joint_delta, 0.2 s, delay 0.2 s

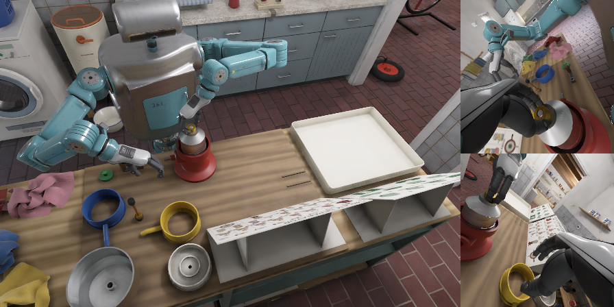R joints 72 54 -33 114 90 -79 -4, 497 -201 1055, 10 14 -99, 57 81 17, 58, tips 15 11 124, 24 83 125, 6 84 126. L joints 119 35 -86 122 101 -58 14, 381 8 1054, 0 0 -100, -23 97 0, 26, tips 16 -27 124, 24 -68 125, 6 -67 125. Torso joints 238. Base. Camera 1018 -246 1767, -51 35 -79, 52 85 4

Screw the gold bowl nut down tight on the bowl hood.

R503499500500501498501501t500500500i500500500m500500500 L471495525475542484401485t499490498i499505499m500503499 T499 B500500500
